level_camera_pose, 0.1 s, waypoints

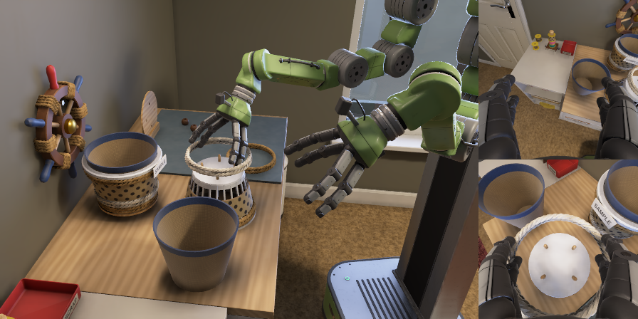R -53 606 1023, -44 77 -47, -74 -1 68, 126, tips 18 -74 147, 18 74 146, -18 70 148, -18 -70 148. L 123 437 649, -78 62 -10, -13 0 99, 126, tips 18 74 147, 18 -74 147, -18 -74 147, -18 74 147. Base. Camera 1613, 1 53 85, 100 -2 0
R487652506456577453426499568126t500500500i500500500m500500500r500500500 L531609412422562490487500599126t500500500i500500500m500500500r500500500 B500500500

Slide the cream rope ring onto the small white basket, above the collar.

R487652506456577454427499568126m500523488r500478489
